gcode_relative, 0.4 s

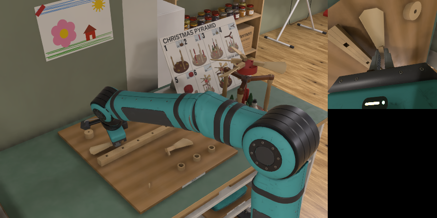R 674 -190 36, 21 -34 -92, 79 -50 36, 12. Camera -6 620 848, 43 -72 -55, -86 -52 0

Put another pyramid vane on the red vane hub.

G91 G1 X-3.0 Y4.3 Z25.0 A0.0 B0.0 C0.0 S0.1
